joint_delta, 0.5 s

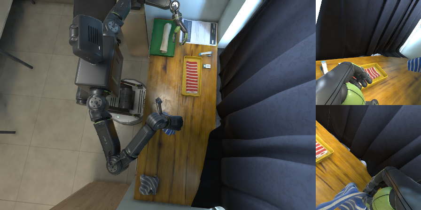R joints 82 68 -59 122 -107 86 -135, 450 -269 1018, -1 0 -100, 99 11 -1, 0, tips 15 41 123, 20 55 125, 4 55 125, -13 50 122, -28 52 109. L joints 52 75 -58 88 147 -58 -11, 452 287 944, -29 -81 -51, -94 34 0, 36, tips 15 -21 125, 21 -72 125, 4 -72 125, -13 -72 122, -27 -75 110. Torso joints 355. Base. Camera 367 -360 1922, -2 20 -98, 100 8 0

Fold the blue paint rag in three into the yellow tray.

R527370483531470564606500t502518493i500488495m500495498r500500500l500501500 L500501500501501500500501t500500500i500501500m500500500r500500500l500500500 B500500500
